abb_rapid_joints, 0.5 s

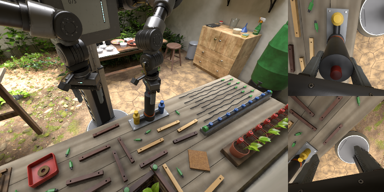R joints 106 31 -115 128 -69 1 52, 417 -212 242, 0 0 -100, -74 -68 0, 80. L joints 101 -2 -127 85 -53 14 -118, 530 36 168, 0 0 -100, -90 44 0, 57. Torso joints 864. Camera 864 -336 627, -53 52 -67, 70 71 0
T_ROB_R: MoveAbsJ [106.0,31.2,-114.5,128.4,-68.9,0.9,52.0], vmax, fine, tool0;
T_ROB_R: g_MoveTo 80.1;
T_ROB_L: MoveAbsJ [100.7,-2.5,-127.4,85.2,-53.0,13.6,-117.7], vmax, fine, tool0;
T_ROB_L: g_MoveTo 56.9;
Set_torso [864.0];

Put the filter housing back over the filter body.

T_ROB_R: MoveAbsJ [106.1,31.2,-114.5,128.5,-68.9,0.9,52.2], vmax, fine, tool0;
T_ROB_L: MoveAbsJ [103.2,-4.2,-132.6,86.4,-47.1,15.6,-151.7], vmax, fine, tool0;
T_ROB_L: g_MoveTo 70.9;
